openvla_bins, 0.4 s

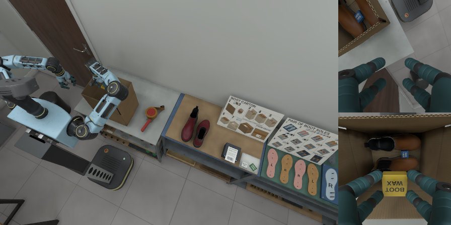R -480 -198 1304, 1 46 89, -92 -35 19, 35, tips 18 -25 131, 19 26 131, -19 26 131, -19 -26 131. L -734 -207 1313, -1 43 90, -81 52 -26, 28, tips 18 22 130, 19 -22 130, -19 -21 130, -19 21 130. Base. Camera 1482, 0 -45 -89

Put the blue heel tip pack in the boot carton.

118 126 136 128 129 128 47 128 128 128 128 128 128 128 128 128 128 128 128 113 130 129 128 121 111 65 128 129 129 128 126 129 128 125 129 128 131 129 128 128 128
